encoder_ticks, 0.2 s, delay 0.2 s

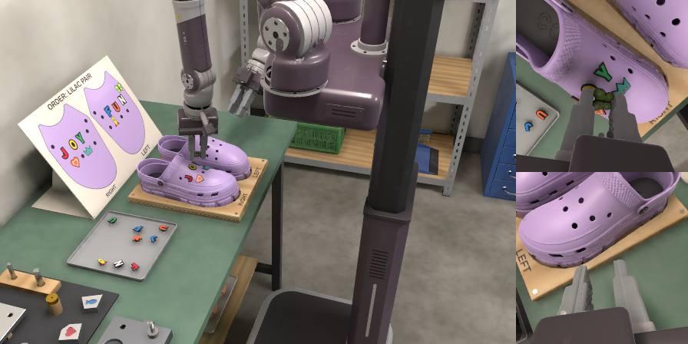R joints 34 44 71 71 -95 -44 -13, 329 -183 141, 28 65 -70, 94 -33 7, 24. L joints -24 40 48 95 3 -11 -40, 342 68 150, 11 -4 -99, -87 -49 -8, 18. Torso joints 932. Base. Camera -174 1099 903, 26 -77 -58, -95 -31 -1
2434,2546,2857,2851,964,1542,1898,24,1780,2509,2600,3129,2078,1923,1593,18,932,0,0,2048

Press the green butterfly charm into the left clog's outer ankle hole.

2434,2546,2857,2851,964,1543,1899,24,1722,2600,2452,3145,2158,2032,1493,0,932,0,0,2048
